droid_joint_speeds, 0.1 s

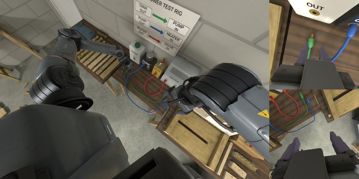R joints 118 10 -103 108 -74 24 -171, 391 11 421, 0 0 -100, 0 -100 0, 94. L joints 23 73 -60 92 -35 -27 115, 419 515 67, 32 14 -94, 40 -92 0, 35. Torso joints 725. Base. Camera 187 44 870, 16 27 -95, 85 -52 0

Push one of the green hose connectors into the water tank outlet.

[0.00, 0.00, 0.00, 0.00, 0.00, 0.00, -0.01, 0.00, -0.02, -0.01, -0.01, -0.03, 0.04, 0.02, -0.03, 0.62, 0.000, 0.000, 0.000, 0.00]
